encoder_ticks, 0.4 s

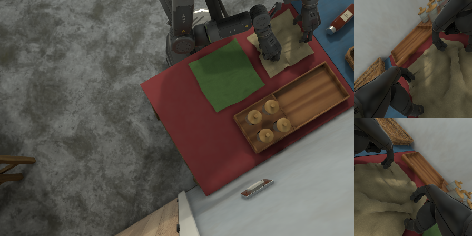R joints 13 17 -56 113 -9 -84 54, 339 -21 810, -1 0 -100, 100 8 -1, 49, tips 15 14 124, 24 79 125, 7 79 125, -10 40 66, -21 39 59. L joints 4 35 -35 117 16 -64 24, 364 151 809, 0 0 -100, -93 37 0, 70, tips 15 -4 125, 24 -89 125, 6 -89 126, -10 -41 66, -22 -39 60. Torso joints 373. Base. Camera 454 -646 2057, -12 11 -99, 66 75 0
2193,2242,1405,3337,1944,1092,2668,49,15,14,124,24,79,125,7,79,125,-10,40,66,-21,39,59,2092,2445,1654,3383,2234,1325,2323,70,15,-4,125,24,-89,125,6,-89,126,-10,-41,66,-22,-39,60,373,0,0,2048

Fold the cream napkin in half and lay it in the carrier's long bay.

2187,2250,1400,3310,1945,1136,2664,50,15,14,124,24,79,125,7,79,125,-10,41,66,-22,39,59,2087,2440,1646,3353,2228,1354,2313,70,15,-4,125,24,-89,125,6,-89,126,-10,-40,65,-22,-39,60,373,0,0,2048
